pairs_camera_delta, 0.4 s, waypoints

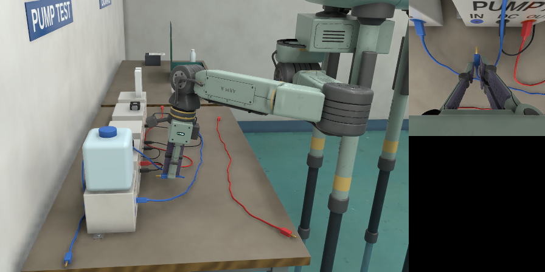R -84 90 1016, -20 92 34, -11 -36 93, 11. Base. Camera 512, 2 -93 -36

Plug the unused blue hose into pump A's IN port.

position x=-21 y=+3 z=-1 grip=-11 | base forward=+0 left=+0 turn_left=+0.0
